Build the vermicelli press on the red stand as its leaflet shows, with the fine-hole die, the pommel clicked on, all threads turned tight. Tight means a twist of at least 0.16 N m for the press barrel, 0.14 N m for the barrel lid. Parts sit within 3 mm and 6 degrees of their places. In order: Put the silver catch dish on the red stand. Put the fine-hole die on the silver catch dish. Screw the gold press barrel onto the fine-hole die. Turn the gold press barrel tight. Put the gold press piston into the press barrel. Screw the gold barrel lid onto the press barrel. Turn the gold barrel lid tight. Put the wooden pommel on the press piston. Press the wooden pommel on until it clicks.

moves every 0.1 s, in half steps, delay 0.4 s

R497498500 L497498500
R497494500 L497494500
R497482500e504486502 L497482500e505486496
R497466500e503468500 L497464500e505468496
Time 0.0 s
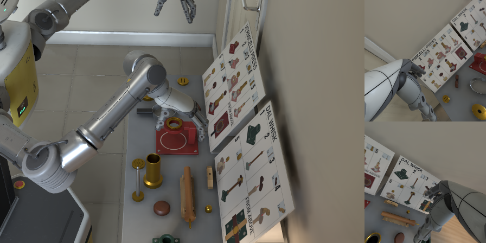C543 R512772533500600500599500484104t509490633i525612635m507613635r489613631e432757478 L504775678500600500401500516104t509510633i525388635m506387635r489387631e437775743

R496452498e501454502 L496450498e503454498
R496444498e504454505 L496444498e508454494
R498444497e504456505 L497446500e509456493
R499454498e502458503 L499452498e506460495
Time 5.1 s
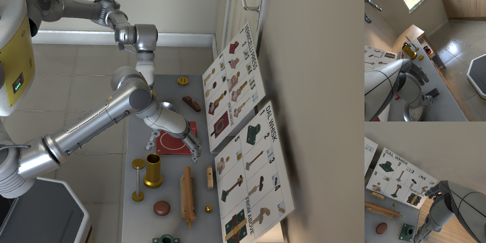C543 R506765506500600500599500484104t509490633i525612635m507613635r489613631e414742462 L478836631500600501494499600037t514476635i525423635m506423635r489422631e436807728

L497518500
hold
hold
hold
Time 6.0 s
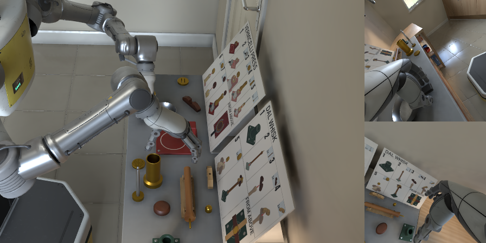C543 R506765506500600500599500484104t509490633i525612635m507613635r489613631e414742462 L479845631501600500494500600036t514475635i525423635m506423635r489422631e432811728

Lt501495500i500505500m500505500r500505500
Lt501495500i500505500m500505500r500505500
Lt500498500i500501500m500501500r500506500
Lt501488496i499505498m500502498r500503500
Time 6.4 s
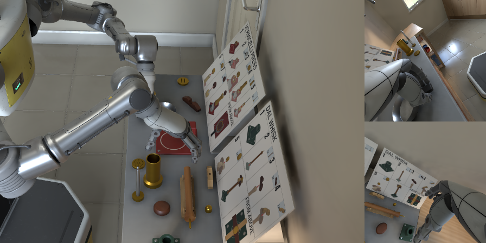C543 R506765506500600500599500484104t509490633i525612635m507613635r489613631e414742462 L479845631501600500494500600022t515468635i525430635m506430635r489429631e432811728

Lt502478492i499510496m500505497r500503499
Lt503472489i498514495m500507497r500505498
Lt503474490
L498490501t503474490i498515495m500508497r500505498
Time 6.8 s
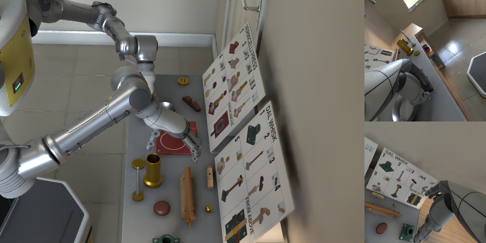C543 R506765506500600500599500484104t509490633i525612635m507613635r489613631e414742462 L479845631501600500495500600019t516467635i525432636m506432635r489433632e432811728

L498474501t502474490
L498462501t502474490
L497460500t502474490
L497468500t502474490r500504499
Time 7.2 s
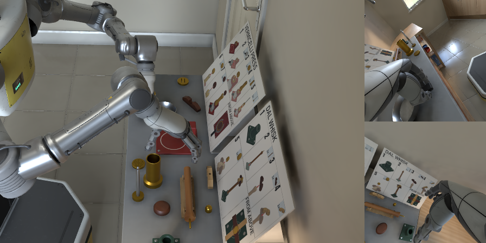C543 R506765506500600500599500484104t509490633i525612635m507613635r489613631e414742462 L479845631501600500495500600016t516465634i524432635m507432635r489433632e432811728

Lt502474490
Lt502474490
Lt502474490r500505498
L498498501t502474490
